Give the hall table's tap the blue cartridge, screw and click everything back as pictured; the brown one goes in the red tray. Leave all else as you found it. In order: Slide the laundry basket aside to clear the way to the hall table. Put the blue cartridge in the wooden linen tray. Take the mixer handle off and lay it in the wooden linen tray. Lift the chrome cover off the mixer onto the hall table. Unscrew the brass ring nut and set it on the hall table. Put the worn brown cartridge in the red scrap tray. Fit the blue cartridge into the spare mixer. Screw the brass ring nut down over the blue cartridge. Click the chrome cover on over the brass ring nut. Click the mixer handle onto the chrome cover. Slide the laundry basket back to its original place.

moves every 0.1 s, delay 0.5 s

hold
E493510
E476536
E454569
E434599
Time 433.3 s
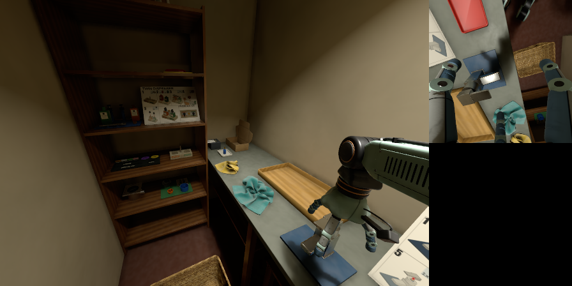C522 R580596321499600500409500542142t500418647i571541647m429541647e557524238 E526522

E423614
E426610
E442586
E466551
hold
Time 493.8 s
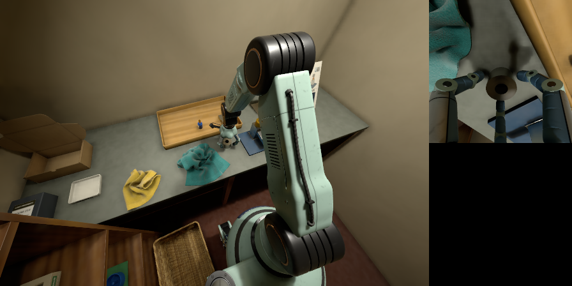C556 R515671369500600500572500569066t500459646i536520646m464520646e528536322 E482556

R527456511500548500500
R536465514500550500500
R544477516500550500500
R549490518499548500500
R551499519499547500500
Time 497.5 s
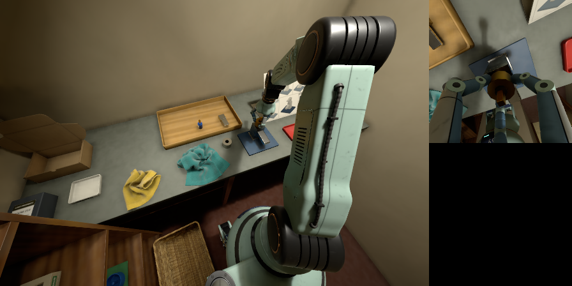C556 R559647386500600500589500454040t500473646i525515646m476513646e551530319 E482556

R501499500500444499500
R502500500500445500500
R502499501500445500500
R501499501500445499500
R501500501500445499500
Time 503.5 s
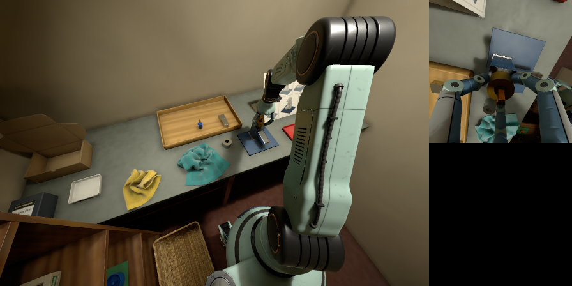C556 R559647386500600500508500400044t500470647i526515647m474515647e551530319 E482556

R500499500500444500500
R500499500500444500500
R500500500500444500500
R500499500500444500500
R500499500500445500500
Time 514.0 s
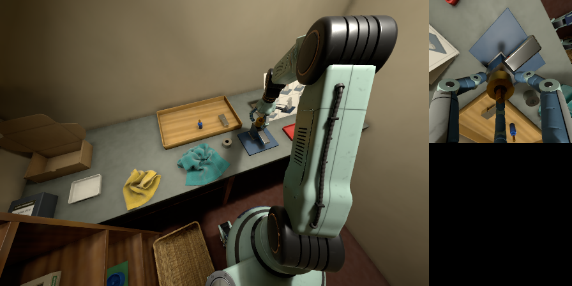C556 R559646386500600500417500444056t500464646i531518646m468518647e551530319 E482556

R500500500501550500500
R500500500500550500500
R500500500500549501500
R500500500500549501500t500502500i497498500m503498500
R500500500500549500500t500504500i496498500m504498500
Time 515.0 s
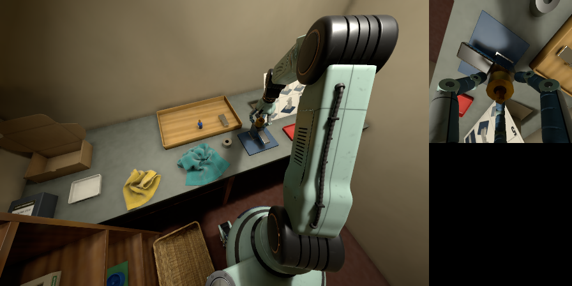C556 R559646386500600500469500595055t500464646i531518646m469518647e551530318 E482556

R500500500500499500500t500503499i495497498m506496498
R500500500500484500500t500510496i487493494m514492494
R500499500500464500500t500516494i480488490m521488490
R500499500500452500500t500516494m521488490
R500498500500450500500
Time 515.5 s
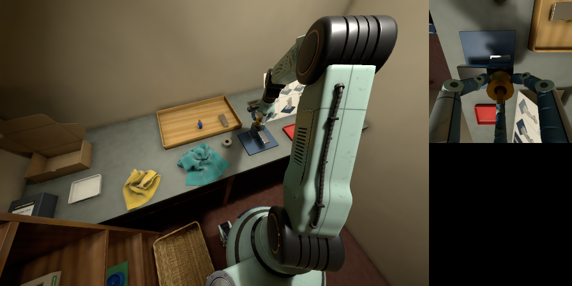C556 R559646386500600500517500599044t500470646i526515647m474516647e551530318 E482556

R501498500500451500500
R501498500500451500500m521489490
R500498500500450500500
R500497500500450499500
R500497500500451499500
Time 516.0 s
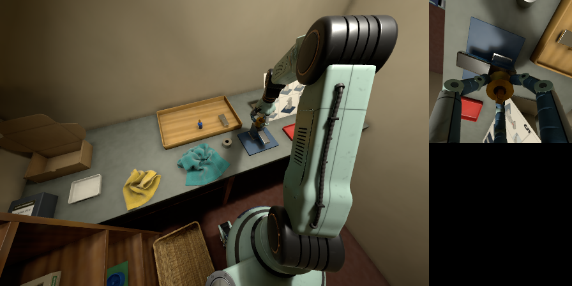C556 R559646386500600500472500596041t500471646i523514646m475514646e551530318 E482556

R500497500500451500500
R500497501500451500500
R500498500500450500500
R500499500500450500500
R500499500500451499500
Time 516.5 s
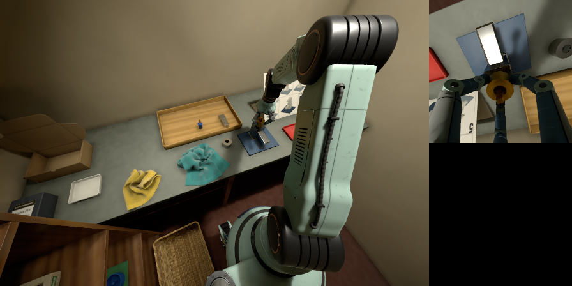C556 R559646386500600500406500535041t500471646i524514646m475514646e551530318 E482556

R500499500500451499500
R500499500500451500500
R500499500500467500500
R500500500500487500500
R500500500
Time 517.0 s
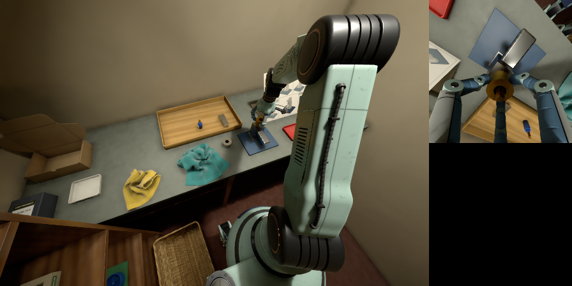C556 R559645386500600500416500446041t500471646i524513646m476515646e551529318 E482556

hold
R500498500
R500488500
R499474500i480490491m519488491
R496463494
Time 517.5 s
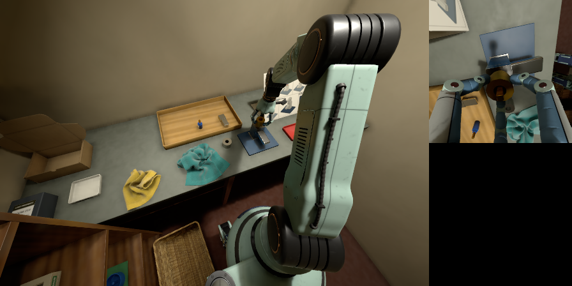C556 R559645386500600500467500405041t500471646i524513646m476515646e551529318 E482556

R491458486500501500500
R482467473500504500500
R473481461500506500500
R469493455499506500500
R469499454499507500500
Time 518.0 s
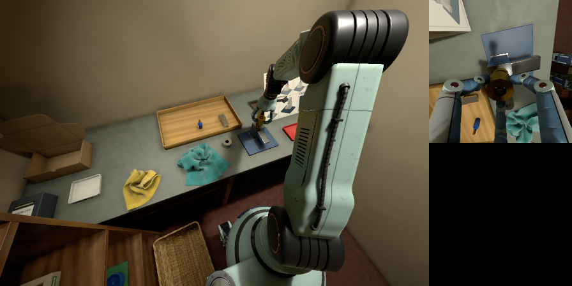C556 R559640386500600500467500406041t500471646i524513646m476515646e550527315 E482556

R470510455499508501500
R472521458499509501500
R477532466499509500500
R482542474500509500500
R487550481500508501500
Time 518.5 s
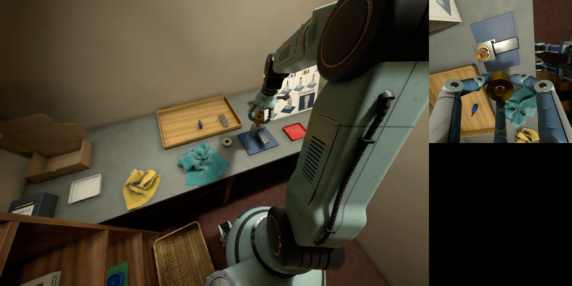C556 R549626370500600501460501408041t500471646i524514646m475514646e546515298 E482556

R491553487500508501500
R494553492500507500500
R496552495500506500500
R498544497500505501500
R500535499t500513495i484491493m517490492
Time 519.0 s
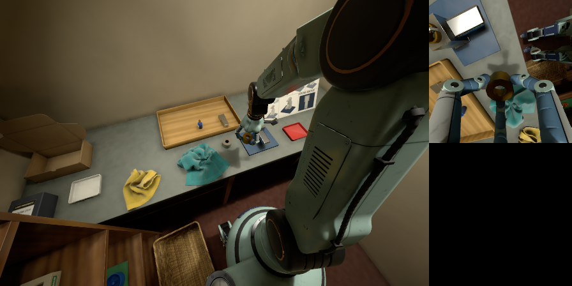C556 R535640349501600500446501416041t500471646i523514646m475514646e541512292 E482556

R501524500500501500500t500506499i493496498m507496498
R500515500t500499500i501500500m499500500
R500508500t500497500i502501500m498501500
Rt500496500i504502500m496502500
R500500499t500494500i506504500m495503500
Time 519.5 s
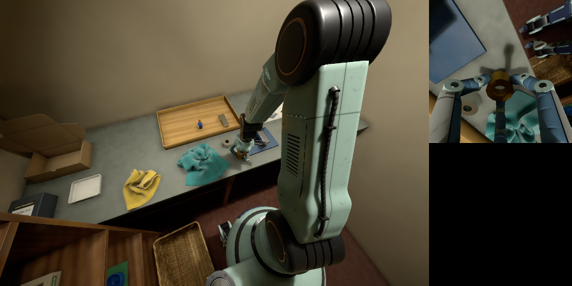C556 R532668345500600500436500423041t500471646i523514646m475514646e537525312 E482556

Rt500496500
hold
hold
R500487500500501500500
R500473501500502500500
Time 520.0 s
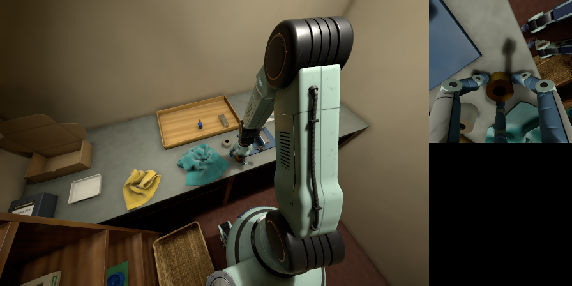C556 R532675345500600500435500424047t500468646i526515646m473516646e536530318 E482556

R501461501500505500500
R501455501500509500500t500504500i496498500m504498500
R503451504500513500500
R505451507500516500500t500504500i496497500m504498500
R507452511500517500500t500504500i496497500m504498500
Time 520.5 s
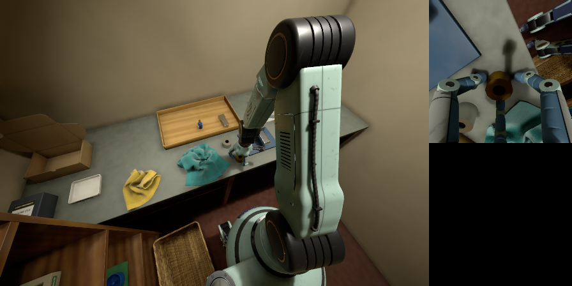C556 R532673344500600500435500424056t500464646i531518646m469518647e536529316 E482556

R510454515499518500500i496497499m505497499
R515458522499519500500i498499500m502499500
R519464529500520500500t500505499i493496498m507496498
R523476535500520500500t500499500i501500500m500500501
R526487539500520500500t500499501i502501501
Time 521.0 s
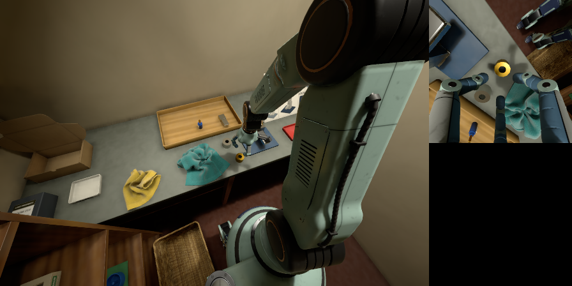C556 R533649346500600501421500438049t500468646i528516646m472516647e540515297 E482556

R528496542500519500500m497502501
R528501542500519499500
R527506540500517499500
R525511536500515500500
R518515527501514500500
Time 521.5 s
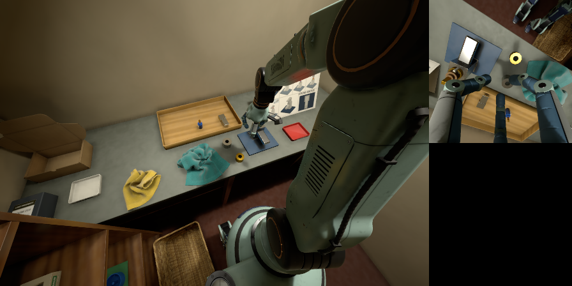C556 R542628360500600500405500470036t500473646i522513645m478513646e543512292 E482556

R511517516501511500500
R505511507501506499500
R501504502
hold
hold
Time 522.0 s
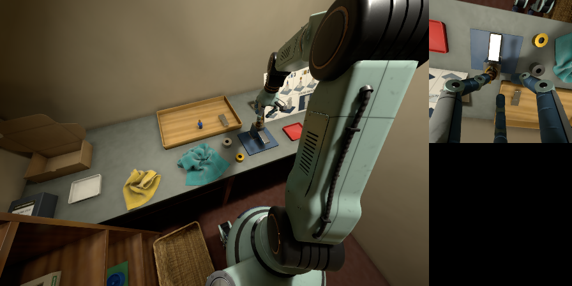C556 R556630381500600499400500503042t500471647i525514647m475515647e549522309 E482556

R500510500
R500520500t500506500i496498500m505497500
R500523500
R500521500t500506500i495498500
R500516499t500506500i495497500m505497500
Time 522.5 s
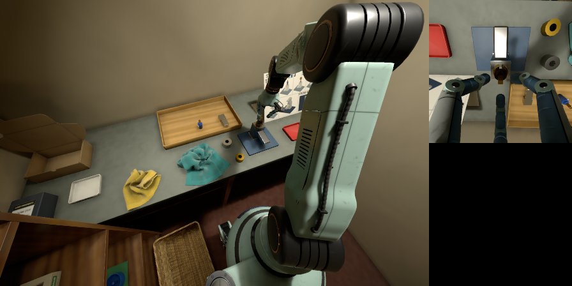C556 R559634386500600500401500514042t500471647i525514647m475515647e550525313 E482556

R500510499t500506500i496497500m505497500
R500505500t500506500i496497500m505497500
Rt500505498i495497498m506497497
Rt500513494i485491492m516491491
Rt500520489i476486485m524486484
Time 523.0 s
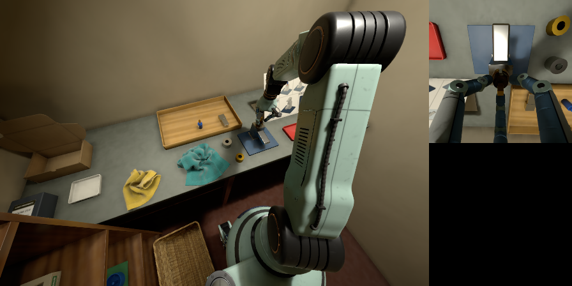C556 R559643386500600500401500514032t500476647i522513647m479512647e551529317 E482556

hold
Rt500515492i481490489m519489489
hold
hold
R499500500500501501500
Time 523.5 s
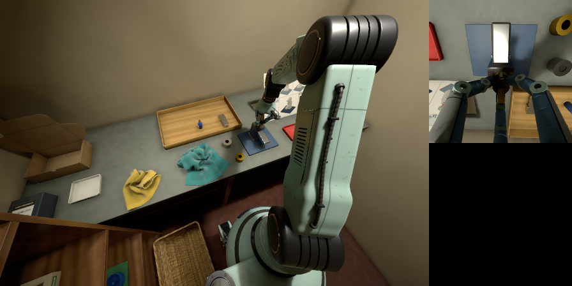C556 R559646386500600500401500514024t500481647i518510647m482510647e551530318 E482556

hold
R499499500500500500500t500516492i480489489m520489489
Rt500518491i478488487m522488487
Rt500516492i480489489m520489489
R499500500t500518491i478488487m522488487
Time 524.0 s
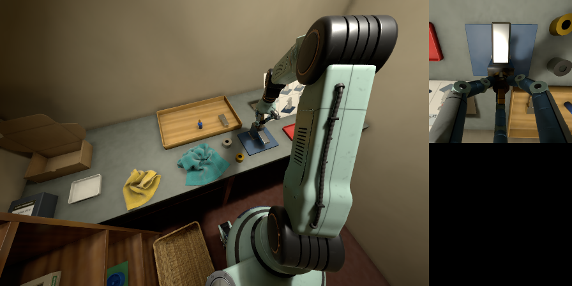C556 R559646386500600500401500514024t500481646i518510646m483510646e551530318 E482556

R499497500t500521489i474486484m526486484
R499493500
R499487500500501500500
R499482500500502500500
R507478500500504500500
R520476502500505500500
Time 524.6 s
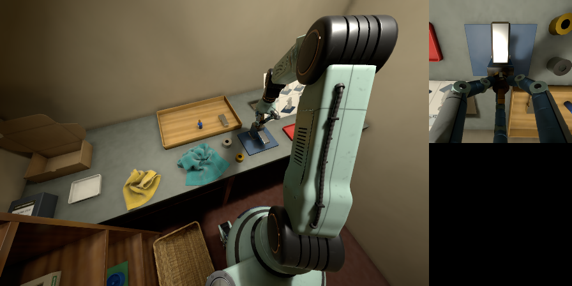C556 R559646386500600500401500514024t500481646i518510646m483510646e551530318 E482556

R535479503500506500500t500515493i480490489m519489489
R546487505500507500500i481490490m518490490
R551493505500507500500
R552497505500507500500m519490490
R553499505500508500500
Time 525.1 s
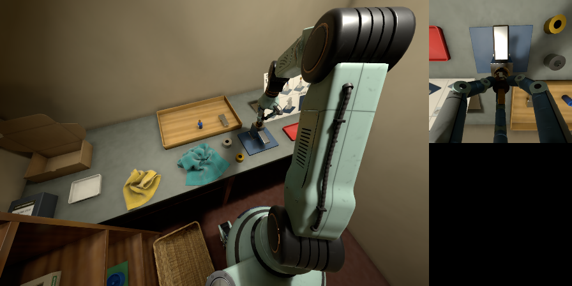C556 R561637386500600500402500519023t500481646i518510646m483510646e551527315 E482556

R552501505500508500500
R552504505500507499500
R551507505500507499500
R549513505500508500500i480489488m520489488
R547521505500507500500i481490489m519490489
